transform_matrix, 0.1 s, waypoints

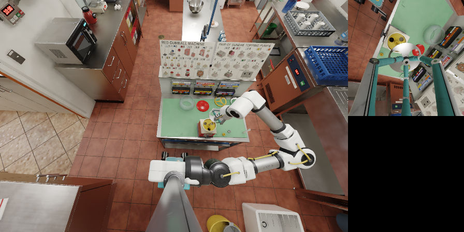R 383 -291 1274, 31 1 -95, 95 3 31, 19, tips 0 -15 199, 13 8 199, -14 8 200. Base. Camera 33 -8 2027, 40 3 -92, 6 -100 -1
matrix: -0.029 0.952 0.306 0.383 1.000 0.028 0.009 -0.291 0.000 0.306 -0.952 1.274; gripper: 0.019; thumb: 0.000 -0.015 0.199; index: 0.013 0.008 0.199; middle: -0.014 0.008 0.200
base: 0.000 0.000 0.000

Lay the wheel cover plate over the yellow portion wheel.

matrix: -0.040 0.951 0.306 0.383 0.999 0.040 0.008 -0.290 -0.005 0.306 -0.952 1.267; gripper: 0.005; thumb: 0.000 -0.008 0.197; index: 0.004 0.004 0.196; middle: -0.003 0.001 0.196
